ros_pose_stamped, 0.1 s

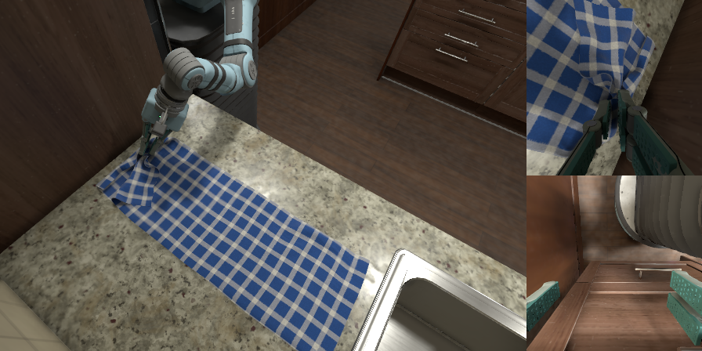R 222 -252 706, 0 0 -100, 0 100 0, 120. L 532 309 959, 42 -33 -85, 42 -75 50, 9. Camera 747 768 1527, -46 -28 -85, -57 82 3
right_pose: {position: {x: 0.2222, y: -0.2522, z: 0.7059}, orientation: {x: 0.000, y: -1.000, z: 0.000, w: 0.000}}
right_gripper: {position: 0.1200}
left_pose: {position: {x: 0.5319, y: 0.3091, z: 0.9587}, orientation: {x: 0.923, y: 0.269, z: 0.162, w: 0.224}}
left_gripper: {position: 0.0088}

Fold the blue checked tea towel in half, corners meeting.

right_pose: {position: {x: 0.2222, y: -0.2524, z: 0.7058}, orientation: {x: 0.000, y: -1.000, z: 0.000, w: 0.000}}
left_pose: {position: {x: 0.5185, y: 0.2958, z: 0.9460}, orientation: {x: 0.911, y: 0.283, z: 0.152, w: 0.258}}
left_gripper: {position: 0.0044}
